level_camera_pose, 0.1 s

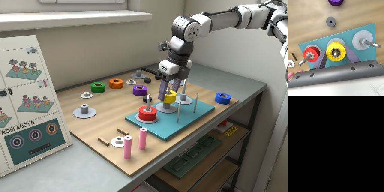R 104 328 752, -11 99 11, 70 0 71, 57. Base. Camera 404, 3 41 91, 100 -7 0
R526582438489599511570500571057 B500500500

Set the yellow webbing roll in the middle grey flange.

R526583438489599511570500571049
